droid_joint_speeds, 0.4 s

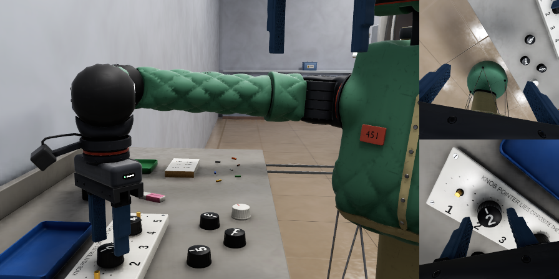R joints 95 35 -90 97 -86 92 -120, 807 -91 59, 0 0 -100, 5 -100 0, 52. L joints 103 38 -66 111 -68 115 -101, 630 121 337, 0 0 -100, 0 -100 0, 110. Torso joints 512. Camera 1068 437 315, -64 -75 -18, -76 65 1

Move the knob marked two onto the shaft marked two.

[0.12, 0.03, 0.09, 0.05, 0.12, 0.14, 0.04, 0.52, 0.00, 0.00, 0.00, 0.00, 0.00, 0.00, 0.00, 0.00, 0.000]
